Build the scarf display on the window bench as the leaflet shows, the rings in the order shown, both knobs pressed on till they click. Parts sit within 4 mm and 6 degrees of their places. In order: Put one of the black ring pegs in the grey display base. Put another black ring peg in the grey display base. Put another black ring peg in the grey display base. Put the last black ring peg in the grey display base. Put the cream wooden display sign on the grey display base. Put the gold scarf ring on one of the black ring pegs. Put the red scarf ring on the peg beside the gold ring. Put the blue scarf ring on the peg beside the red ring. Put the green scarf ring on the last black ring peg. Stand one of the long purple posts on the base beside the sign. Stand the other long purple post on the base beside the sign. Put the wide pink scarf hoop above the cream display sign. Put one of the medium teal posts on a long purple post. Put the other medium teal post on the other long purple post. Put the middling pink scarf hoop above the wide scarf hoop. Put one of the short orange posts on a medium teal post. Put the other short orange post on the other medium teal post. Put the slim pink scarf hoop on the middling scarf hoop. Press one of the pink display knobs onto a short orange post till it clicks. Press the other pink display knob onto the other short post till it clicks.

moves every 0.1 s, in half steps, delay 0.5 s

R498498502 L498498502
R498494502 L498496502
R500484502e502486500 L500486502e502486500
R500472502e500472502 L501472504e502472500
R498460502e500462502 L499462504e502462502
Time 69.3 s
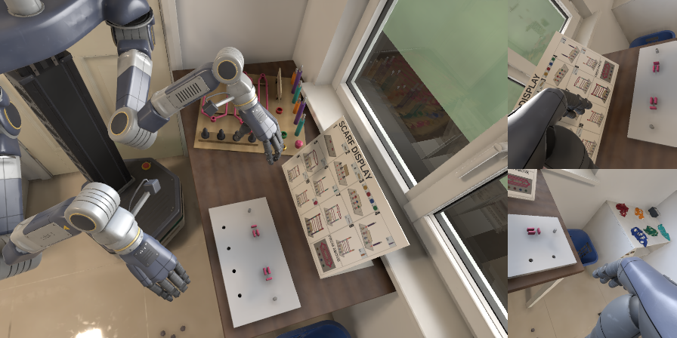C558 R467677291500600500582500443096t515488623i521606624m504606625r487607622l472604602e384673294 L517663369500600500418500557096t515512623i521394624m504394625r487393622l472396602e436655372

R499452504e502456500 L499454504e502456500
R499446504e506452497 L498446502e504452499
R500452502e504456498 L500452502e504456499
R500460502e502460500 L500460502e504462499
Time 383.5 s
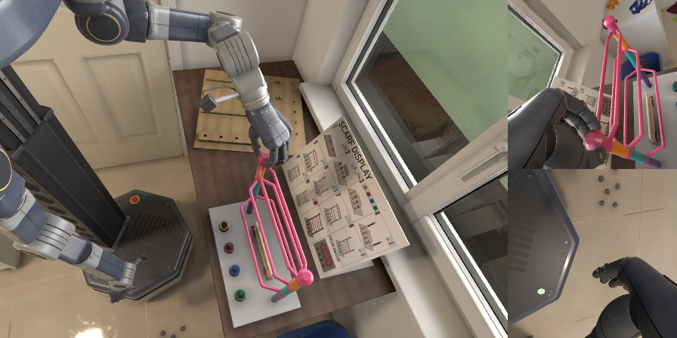C558 R398800303424558529541578452096t515488623i521606624m504606625r487607622l472604602e397677306 L520641348505600499428504570021t515471624i522436625m503436625r487443621l473441610e490624437

hold
L498498499
Lt503471489i498517494
Lt501486496i499508498m500506498
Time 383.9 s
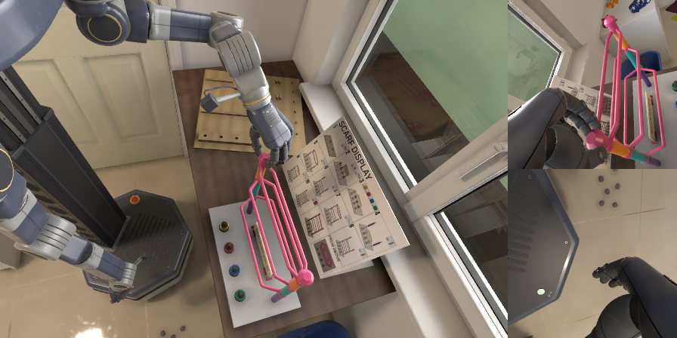C558 R398800303424558529541578452096t515488623i521606624m504606625r487607622l472604602e397677306 L520641348504600500428503570021t515471624i522435625m504435626r487443621l473441610e491623437

Lt500501500i500499500m500499500
Lt500501500i501498500m500498500r500498500l500498500
Lt500502500i500497500m500497500r500496500l500496500
Lt500503500i500497500m500496500r500495500l500495500
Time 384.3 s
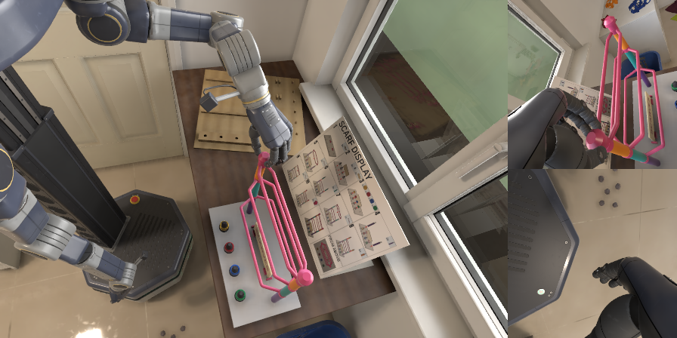C558 R398800303424558529541578452096t515488623i521606624m504606625r487607622l472604602e397677306 L520640348504600500428503570021t515471624i522435625m504435626r487443621l473441610e491623437

Lt500509500i500491500m500492500r500488500l499486500
Lt500510500i499492500m500491499l500485500
Lt500507500m500494499r500489500l500487499
Lr500492500
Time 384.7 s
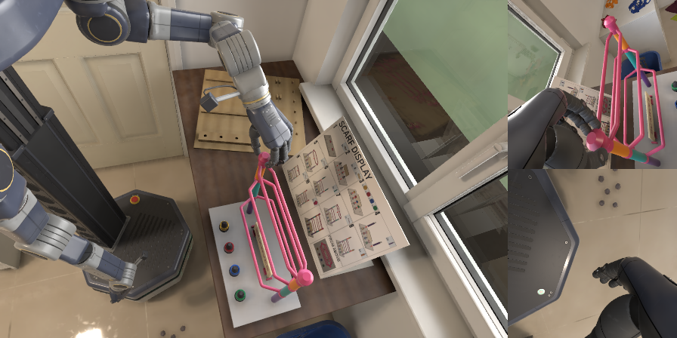C558 R398800303424558529541578452096t515488623i521606624m504606625r487607622l472604602e397677306 L520640348504600500428503570026t515473624i522432626m504432626r487441621l473439610e491623437

Lr500494500
Ll500499500
hold
L498486501e504484501
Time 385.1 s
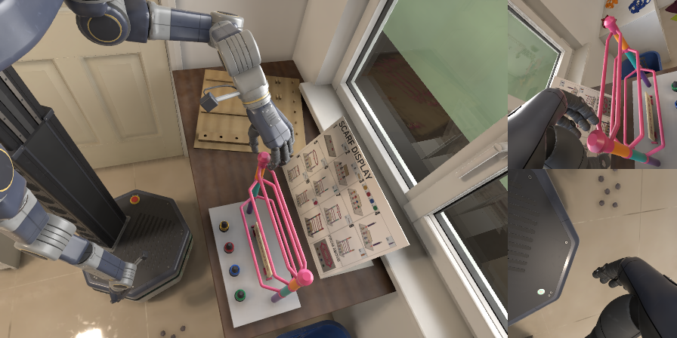C558 R398800303424558529541578452096t515488623i521606624m504606625r487607622l472604602e397677306 L520640348504600500428503570043t515482624i521424626m504424626r487430621l472425610e491623437

L498466501
L485454508
L466452520t500501500i500498500m500499500r500498500l500499500
L445462535t500509500i500490500m500491500r500490500l500490500
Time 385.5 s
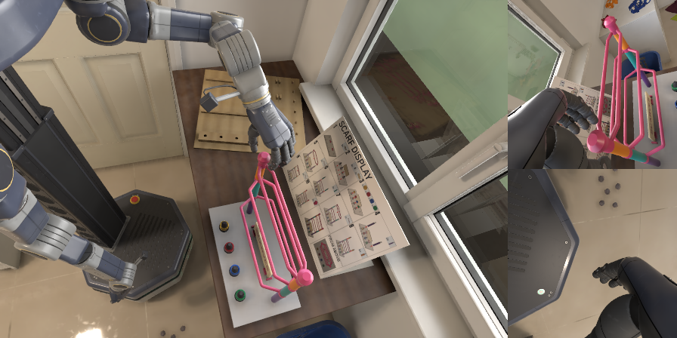C558 R398800303424558529541578452096t515488623i521606624m504606625r487607622l472604602e397677306 L520640348504600500428503570046t515484624i521424626m504423625r487423622l472420609e491623437

L428476544t500512500i500488500m500488500r500488500l500488499
L422488549e482498536
L422494549e479500538
Re500500500 L430496543e481502530
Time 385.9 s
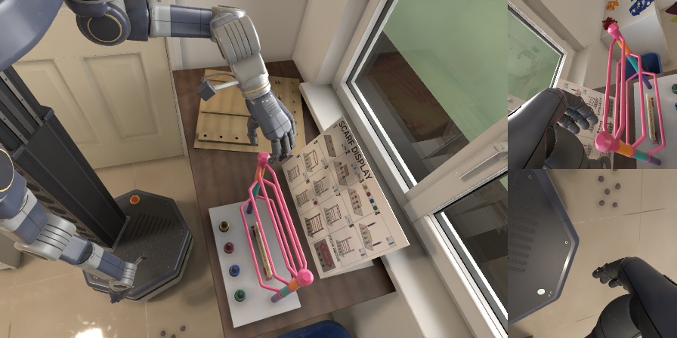C558 R398800303424558529541578452096t515488623i521606624m504606625r487607622l472604602e397677306 L516632350504600500428503570046t515484624i521423626m504422625r487422622l472420609e492618438

L443498534
L464500519
L486500506
hold
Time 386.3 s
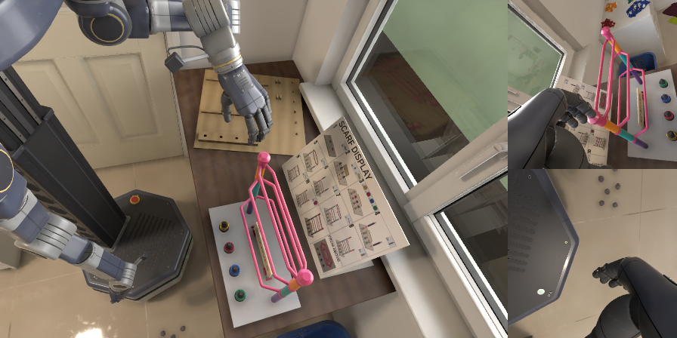C558 R398800303424558529541578452096t515488623i521606624m504606625r487607622l472604602e397677307 L500628360504600500428503570069t515495624i521411626m504411625r487411622l472409608e488618446

hold
hold
hold
hold
